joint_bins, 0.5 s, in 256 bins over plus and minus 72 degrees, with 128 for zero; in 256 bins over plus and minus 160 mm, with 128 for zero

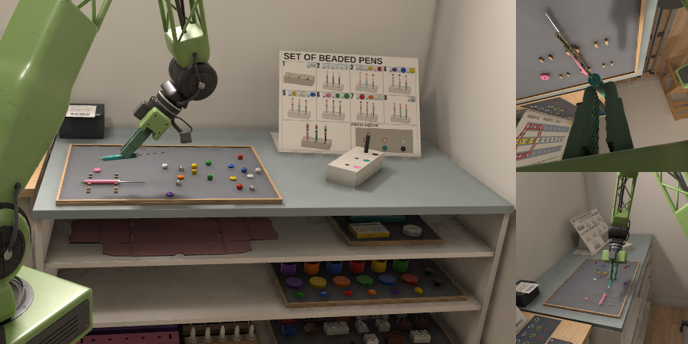R joints 3 31 129 38 53 20, 570 90 90, -35 51 -78, -82 -57 0, 9. Torso joints 547. Base. Camera -543 -702 579, 86 36 -35, 41 -91 8

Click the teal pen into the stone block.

132 126 113 97 114 152 0 128 128 128 128
